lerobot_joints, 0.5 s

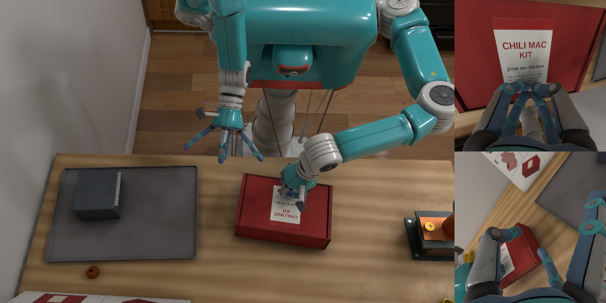R joints 154 21 -147 144 -139 50 172, 418 -182 994, 78 -12 -61, -61 8 -79, 39, tips 0 -27 123, 96 0 108, 0 26 123, -96 0 108. L joints 91 28 -77 82 -80 75 18, 466 -9 922, -6 -22 -97, 61 -78 14, 7, tips 0 10 123, 11 0 123, 0 -11 124, -10 0 123. Torso joints 404. Base. Camera 944 -151 1899, -51 -2 -86, -3 100 0
{"right_j1.pos": 153.6, "right_j2.pos": 21.1, "right_j3.pos": -146.8, "right_j4.pos": 143.8, "right_j5.pos": -139.5, "right_j6.pos": 49.8, "right_j7.pos": 172.4, "right_grip.pos": 31, "right_thumb_x.pos": 0.0, "right_thumb_y.pos": -26.6, "right_thumb_z.pos": 123.1, "right_index_x.pos": 96.1, "right_index_y.pos": 0.0, "right_index_z.pos": 108.4, "right_middle_x.pos": 0.0, "right_middle_y.pos": 26.3, "right_middle_z.pos": 122.8, "right_ring_x.pos": -96.4, "right_ring_y.pos": 0.0, "right_ring_z.pos": 108.4, "left_j1.pos": 91.0, "left_j2.pos": 28.2, "left_j3.pos": -77.1, "left_j4.pos": 82.2, "left_j5.pos": -80.1, "left_j6.pos": 74.8, "left_j7.pos": 18.1, "left_grip.pos": 6, "left_thumb_x.pos": 0.0, "left_thumb_y.pos": 9.9, "left_thumb_z.pos": 123.0, "left_index_x.pos": 10.8, "left_index_y.pos": 0.0, "left_index_z.pos": 123.5, "left_middle_x.pos": 0.0, "left_middle_y.pos": -11.0, "left_middle_z.pos": 123.7, "left_ring_x.pos": -10.1, "left_ring_y.pos": 0.0, "left_ring_z.pos": 123.3, "t1.pos": 403.9, "forward.pos": 0.0, "left.pos": 0.0, "turn_left.pos": 0.0}

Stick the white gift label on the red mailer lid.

{"right_j1.pos": 153.6, "right_j2.pos": 21.1, "right_j3.pos": -146.7, "right_j4.pos": 143.8, "right_j5.pos": -139.4, "right_j6.pos": 49.9, "right_j7.pos": 172.5, "right_grip.pos": 31, "right_thumb_x.pos": 0.0, "right_thumb_y.pos": -26.7, "right_thumb_z.pos": 123.1, "right_index_x.pos": 95.5, "right_index_y.pos": 0.0, "right_index_z.pos": 108.9, "right_middle_x.pos": 0.0, "right_middle_y.pos": 26.4, "right_middle_z.pos": 122.8, "right_ring_x.pos": -96.5, "right_ring_y.pos": 0.0, "right_ring_z.pos": 108.6, "left_j1.pos": 90.5, "left_j2.pos": 28.2, "left_j3.pos": -77.4, "left_j4.pos": 82.5, "left_j5.pos": -80.5, "left_j6.pos": 74.5, "left_j7.pos": 18.2, "left_grip.pos": 5, "left_thumb_x.pos": 0.0, "left_thumb_y.pos": 9.7, "left_thumb_z.pos": 123.4, "left_index_x.pos": 10.2, "left_index_y.pos": 0.0, "left_index_z.pos": 122.8, "left_middle_x.pos": 0.0, "left_middle_y.pos": -10.6, "left_middle_z.pos": 123.2, "left_ring_x.pos": -9.9, "left_ring_y.pos": 0.0, "left_ring_z.pos": 123.3, "t1.pos": 403.7, "forward.pos": 0.2, "left.pos": 0.0, "turn_left.pos": 0.0}
